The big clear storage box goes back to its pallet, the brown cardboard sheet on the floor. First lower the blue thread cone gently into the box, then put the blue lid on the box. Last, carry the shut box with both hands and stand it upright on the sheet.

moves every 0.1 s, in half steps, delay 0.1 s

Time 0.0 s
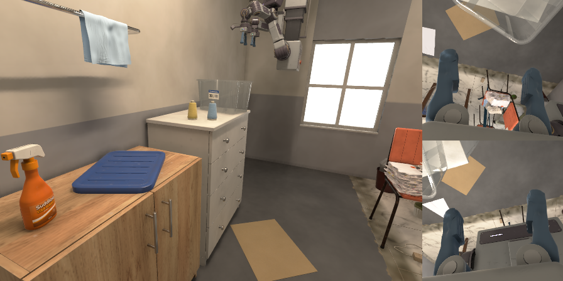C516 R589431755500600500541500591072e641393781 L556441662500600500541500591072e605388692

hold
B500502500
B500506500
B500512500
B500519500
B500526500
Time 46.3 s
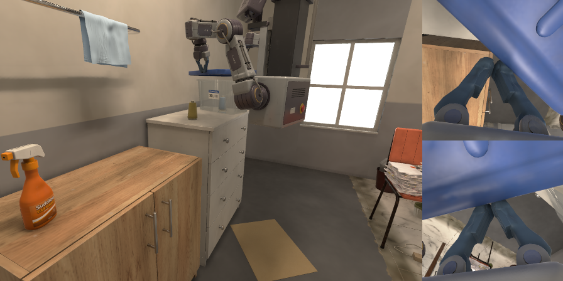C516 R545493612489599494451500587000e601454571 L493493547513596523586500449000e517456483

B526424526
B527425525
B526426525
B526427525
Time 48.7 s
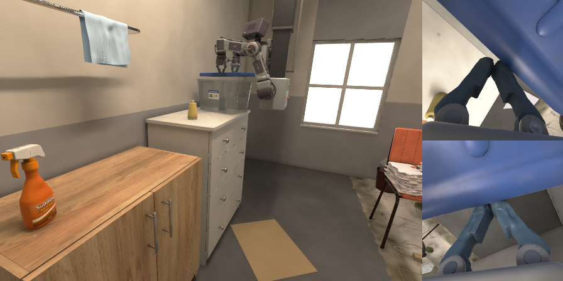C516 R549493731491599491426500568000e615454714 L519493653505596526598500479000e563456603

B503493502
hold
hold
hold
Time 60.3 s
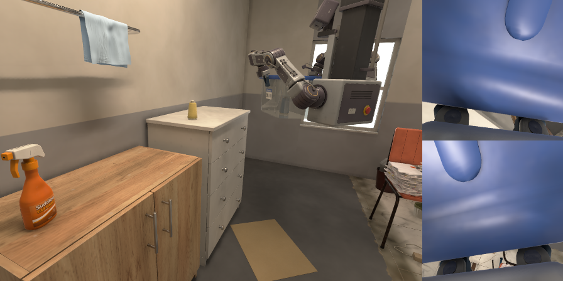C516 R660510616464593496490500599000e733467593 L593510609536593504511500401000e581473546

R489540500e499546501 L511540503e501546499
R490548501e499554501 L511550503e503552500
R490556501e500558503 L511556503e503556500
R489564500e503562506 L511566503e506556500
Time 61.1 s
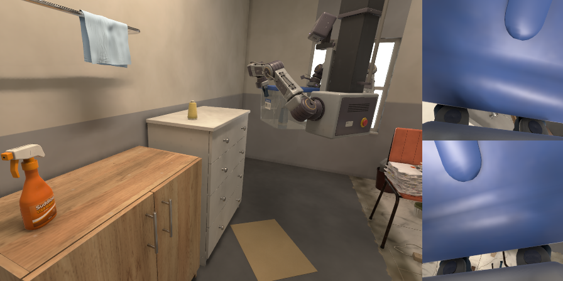C516 R660527616464593496490500599000e733484593 L593527609536593504511500401000e582488546

R490550501e497556500 L511552503e501556499
R489552500e499558501 L511554503e501556499
R489554500e499558501 L511556503e503556500
R489552500e499558501 L511554503e503556500
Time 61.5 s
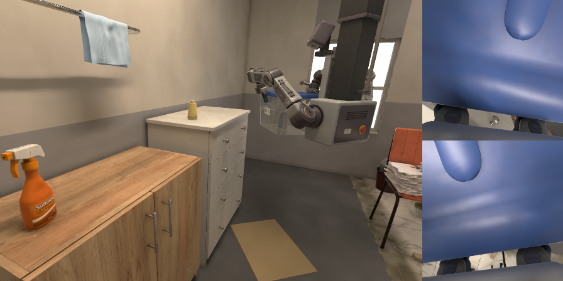C516 R660536616464593496490500599000e733492593 L593536609536593504511500401000e582497546

R489550500e497556500 L511552503e501556499
R489552500e499558501 L511552503e501558499
R489552500e497558500 L511552503e501558499
R489556500e499560501 L511556503e503558500
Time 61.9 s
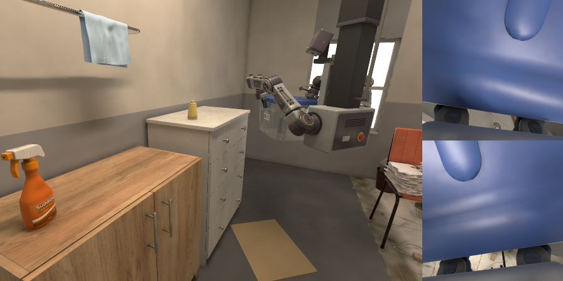C516 R660545616464593496490500599000e733501593 L593545609536593504511500401000e582506546

R490554501e499560501 L511554503e503558500
R490552501e499558501 L511554503e501558501
R490550501e497556500 L511552503e500556500
R489550500e497556500 L511550503e500556500
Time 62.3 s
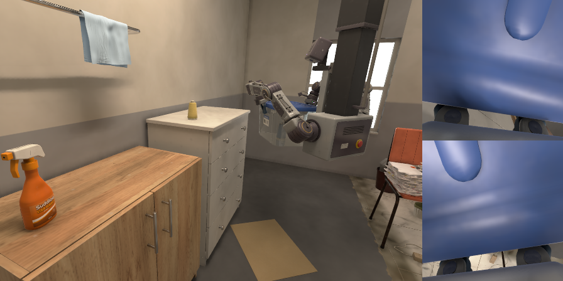C516 R660554616464593496490500599000e733511593 L593554609536593504511500401000e582515546

R489554500e499558501 L511554503e503556500
R489554500e499558501 L511554503e501556499
R489552500e497558500 L511552503e501556499
R489552500e497558500 L511554503e501558499
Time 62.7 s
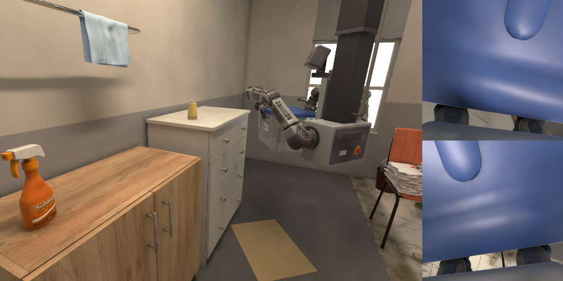C516 R660563616464593496490500599000e733520593 L593563609536593504511500401000e582524546

R489554500e497560500 L511554503e501558499
R489556500e499560501 L510556505e503560500
R490556501e499560501 L511556503e503558500
R490554501e499560501 L511556503e503558500
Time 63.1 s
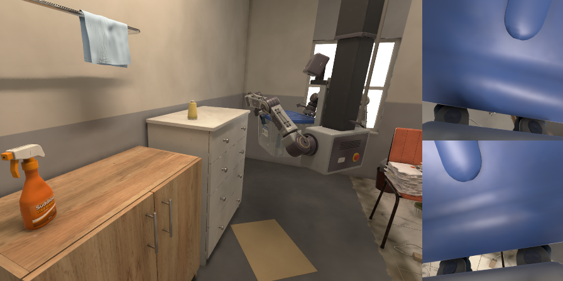C516 R660572616464593496490500599000e733529593 L593572609536593504511500401000e582533546

R490552501e497558500 L511554503e503558500
R489554500e499558501 L511556503e503558500
R489552500e497558500 L510552505e500558500
R489554500e499560501 L510556505e503558500
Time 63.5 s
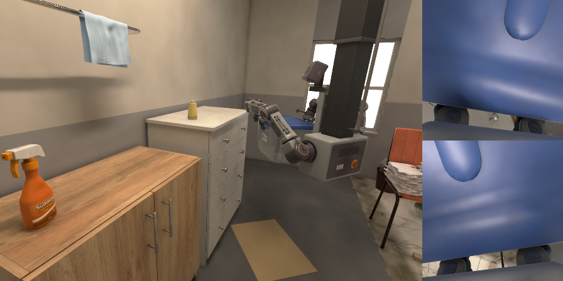C516 R660581616464593496490500599000e734538593 L593581609536593504511500401000e582543546

R489552500e497558500 L511554503e500558500
R490552501e497558500 L511554503e501558499
R490554501e497558500 L511554503e501558499
R490554501e497560500 L511554503e501558499
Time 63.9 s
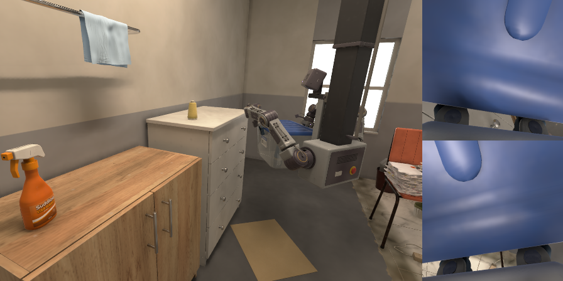C516 R660591616464593496490500599000e733547593 L593590609536593504511500401000e582552546

R489550500e496558498 L510550505e500560500
R489542500e494554497 L511542503e499560499
R489532500e494544497 L510534505e499550499
R490522501e496532498 L511524503e499536499
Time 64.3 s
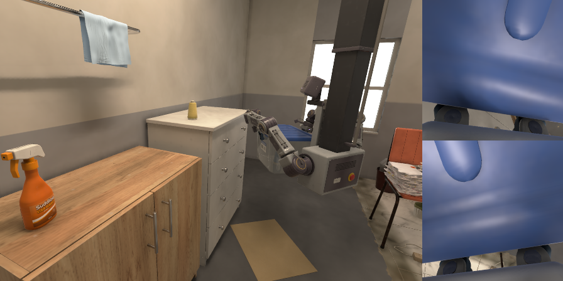C516 R660599616464593496490501599000e733556593 L593599609536593504511500401000e582561546

R490512501e497520500 L510514505
Re499510501
hold
R489498500
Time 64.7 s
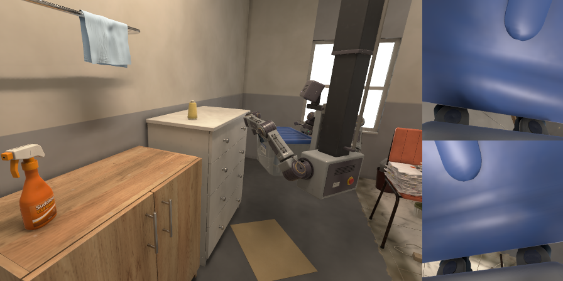C516 R660603616464593496490500599000e733560593 L593603609536593504511500401000e581566546

hold
hold
hold
R489520497 L510522499
R487548493 L509550492
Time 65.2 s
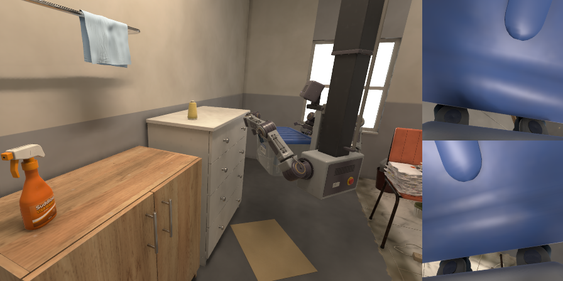C516 R660603616464593496490500599000e733561593 L593603609536593504511500401000e581566546

R485584487500496503500 L510584482500498497500e554470501
R483606483 L509606475e575466506
R482622478500494503500 L508622470500496497500e586474515
R481628477 L505628470501496499500
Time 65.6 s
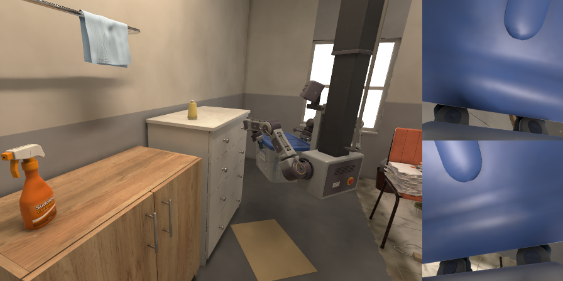C516 R660616614464593496489500599000e735565597 L592616606537593504512499401000e587563547

R478630477500494506500 L504630472503496500500
R478632477498494504500 L504632472503496500500
R481632477498494504500 L505632470
R481632477498494504500 L506634469501498499500e527532540
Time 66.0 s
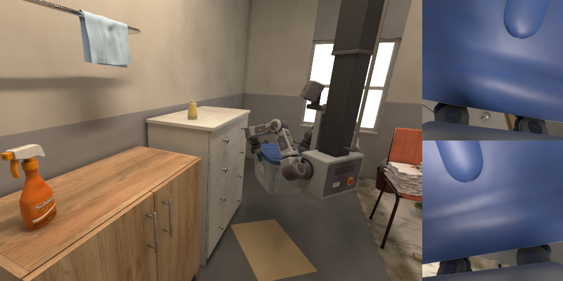C516 R658637611464593495487500599000e736572603 L591637602536593506515500401000e598563551

R481630477498494504500 L506634469499498499500e508536537
R481630477500494503500 L506636469499496499500e488538534
R481630477500494503500 L506636469e481546535
R479632478 L508636470500496497500
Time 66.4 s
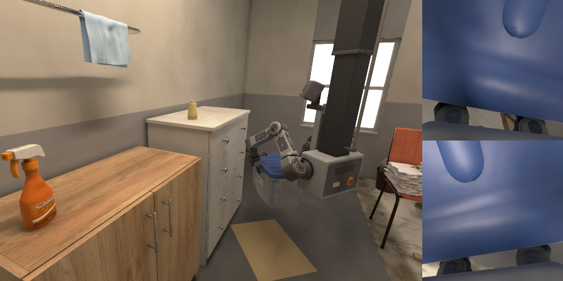C516 R657659608464593494484500599000e730579610 L590658597536593507518500402000e600568557

R481632477501494504500 L508636470
R481632477e448586541 L509634469500498497500
R481632477500494503500 L509634469500498497500
R481632477 L509634469500496497500
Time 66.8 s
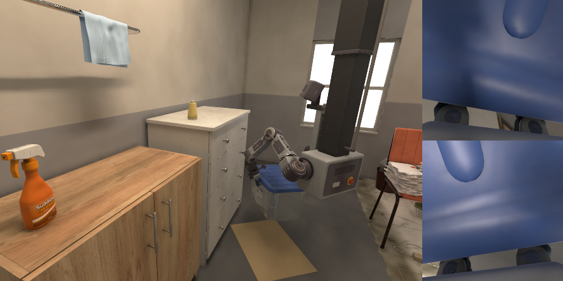C516 R656680604464593493482500598000e722590617 L589679592536593507520500402000e596578564

R479632478498494504500 L509636469
R479632478 L509636472500496497500
R479632478501494504500e455606507 L509636472e481576515
R482630478e458608499 L511634473500498497500e474614511
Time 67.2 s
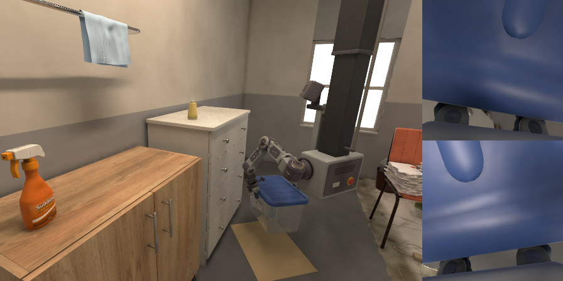C516 R655701601465593492479501598000e714605621 L588701587535593508522500402000e591593569

R481628480500496503500e459606492 L511632476500498497500
R483628483498496504500 L512632481502498496500
R483626488 L512630486
R483624491 L513626493
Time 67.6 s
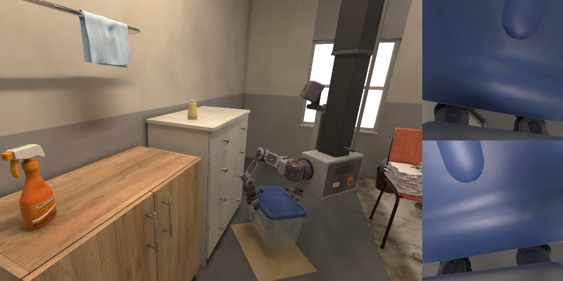C516 R654722598465593491477501597000e708622621 L588722583535593508523500403000e586612569

R486620494 L513624499
R486616497 L513620502
R486604497 L514608503
R486588497501498504500e479574457 L513592505
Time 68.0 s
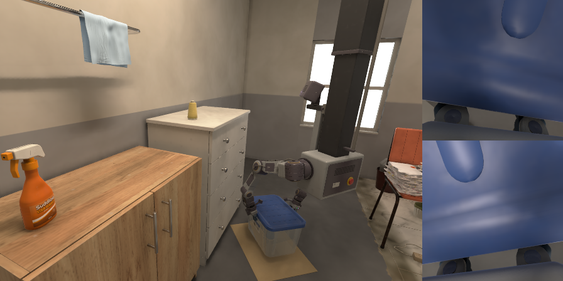C516 R654742598465593491477501597000e703637616 L588741582535593508523500403000e584631565

R486564497e484558463 L513570505
R484546498 L511552506
R484534501 L513540507
R484528501 L513532507
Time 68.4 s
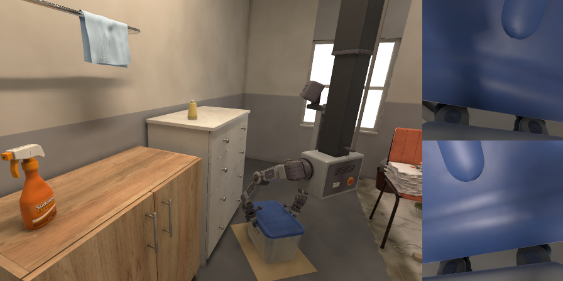C516 R654753597465593491477500597000e700647610 L588753581535593508523500403000e584646557

R483518500 L511520506
hold
L513512505
hold
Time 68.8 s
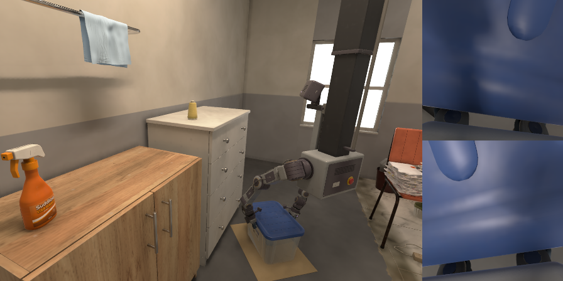C516 R654755598464593491477500597000e700649608 L588755582536593509523501403000e584651553

hold
hold
R508496503502500496500 L490494498498500504500
R531482509503500492500 L469482494497500508500
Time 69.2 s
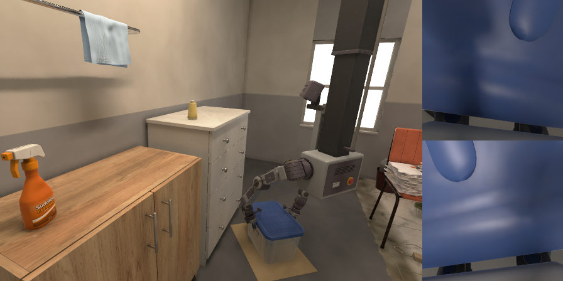C516 R654756598464593491477500597000e700650608 L588756582536593509524501403000e584652552

R548460513502500487500 L452458487495500513500
R556434516503498486506 L444434487497500514506
R542402512503498486500e535412552 L456400492497500514500
R531376509503498486519 L469374494495500513519
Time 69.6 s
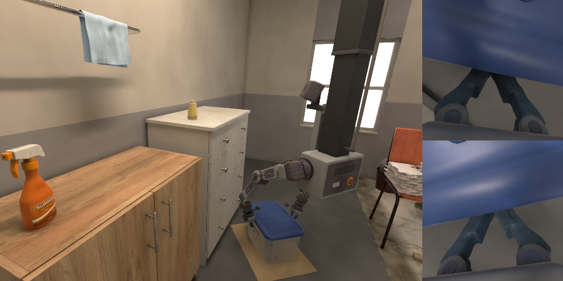C516 R660749599469595493477500597000e702644612 L582750580530595508523501403001e582645557

R521356505502500487500 L479354495497498511500
R514348503502500490540 L483346494497500508540
R513344502500500494539e536380526 L486342494497500506537
R513348502500498497540 L487346495497500503540
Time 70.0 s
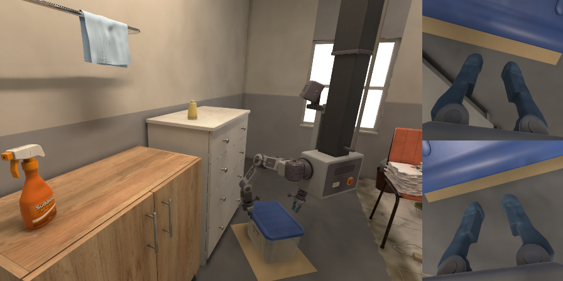C516 R663728600475597495477500597026e707627620 L578728580524597507524501403027e585622568

R513364502500498497540 L490362495497500500540
R510386502499498499533 L494386497
R508424500 L496424496
L499458499
